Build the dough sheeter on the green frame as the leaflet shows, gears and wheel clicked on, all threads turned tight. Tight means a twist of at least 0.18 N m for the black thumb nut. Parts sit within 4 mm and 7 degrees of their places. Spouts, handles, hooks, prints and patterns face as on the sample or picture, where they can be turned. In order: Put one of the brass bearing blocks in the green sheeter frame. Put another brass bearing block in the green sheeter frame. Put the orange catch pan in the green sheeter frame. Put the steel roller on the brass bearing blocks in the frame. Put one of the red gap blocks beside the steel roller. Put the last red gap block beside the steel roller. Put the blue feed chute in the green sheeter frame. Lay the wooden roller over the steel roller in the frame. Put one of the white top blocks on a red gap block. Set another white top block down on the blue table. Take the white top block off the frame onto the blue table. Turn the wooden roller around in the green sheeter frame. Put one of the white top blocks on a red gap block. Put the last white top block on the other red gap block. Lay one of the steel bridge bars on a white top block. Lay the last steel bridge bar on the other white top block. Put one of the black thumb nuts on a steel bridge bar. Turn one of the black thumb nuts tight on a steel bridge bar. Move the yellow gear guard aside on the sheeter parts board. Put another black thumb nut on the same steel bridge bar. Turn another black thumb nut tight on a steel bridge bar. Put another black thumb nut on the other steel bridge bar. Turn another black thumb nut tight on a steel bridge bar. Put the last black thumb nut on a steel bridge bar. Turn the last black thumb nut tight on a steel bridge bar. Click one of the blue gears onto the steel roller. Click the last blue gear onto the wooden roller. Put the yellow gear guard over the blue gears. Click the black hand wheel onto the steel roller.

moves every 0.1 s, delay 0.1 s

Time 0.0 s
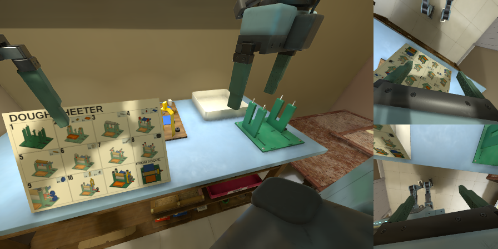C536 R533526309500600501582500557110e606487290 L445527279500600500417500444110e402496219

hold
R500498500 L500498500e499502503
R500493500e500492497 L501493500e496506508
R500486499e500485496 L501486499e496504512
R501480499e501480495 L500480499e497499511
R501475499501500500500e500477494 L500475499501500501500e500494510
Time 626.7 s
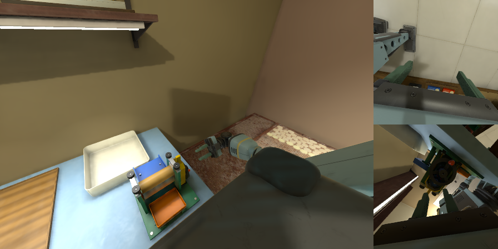C536 R515628359417500444538573443035e585600323 L436761182501600500417501444110e444630169

hold
hold
hold
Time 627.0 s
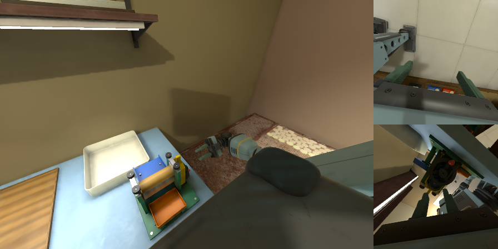C536 R515628359417500444538573443035e585600323 L436761182501600500417501444110e444630169

done
